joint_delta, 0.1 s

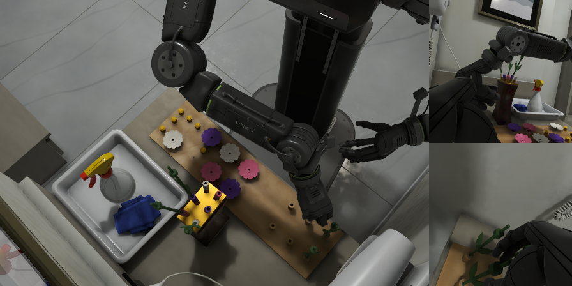R joints 53 -2 -93 85 30 -56 41, 383 207 894, 0 0 -100, 55 83 0, 27, tips 12 20 105, 20 59 105, 5 59 106, -8 34 55, -17 33 50. L joints -55 12 22 116 121 -62 -60, 196 201 925, 15 -87 -47, -91 6 -40, 81, tips 13 11 103, 17 -89 104, 3 -90 106, -11 -90 102, -24 -88 86. Torso joints 834. Base. Camera 687 201 1912, -29 -25 -92, -52 85 -6

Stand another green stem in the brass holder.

R500501500501499500501495t501506500i498498500m499497500r500500500l499500500 Lt500501500i500500500m500500500l500500500 B500500500
